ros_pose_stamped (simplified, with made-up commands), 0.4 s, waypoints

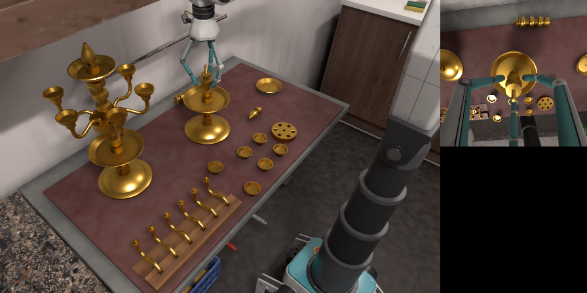R 563 123 217, -1 0 -100, -51 -86 0, 47, tips 0 -30 199, 26 15 199, -26 15 200. Base. Camera -80 708 791, 50 -50 -70, -71 -71 1
pose: {position: {x: 0.5635, y: 0.1226, z: 0.2174}, orientation: {x: -0.964, y: 0.266, z: 0.004, w: 0.001}}
gripper: {position: 0.0468}
thumb: {thumb_x: 0.0000, thumb_y: -0.0297, thumb_z: 0.1995}
index: {index_x: 0.0258, index_y: 0.0145, index_z: 0.1991}
middle: {middle_x: -0.0263, middle_y: 0.0146, middle_z: 0.1997}
base: {forward: 0.0000, left: 0.0000, turn_left: 0.000}

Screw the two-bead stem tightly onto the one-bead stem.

pose: {position: {x: 0.5633, y: 0.1230, z: 0.2175}, orientation: {x: -0.959, y: 0.283, z: 0.005, w: 0.001}}
gripper: {position: 0.0362}
thumb: {thumb_x: 0.0000, thumb_y: -0.0248, thumb_z: 0.1995}
index: {index_x: 0.0218, index_y: 0.0125, index_z: 0.1991}
middle: {middle_x: -0.0213, middle_y: 0.0126, middle_z: 0.1997}
base: {forward: 0.0000, left: -0.0001, turn_left: 0.000}
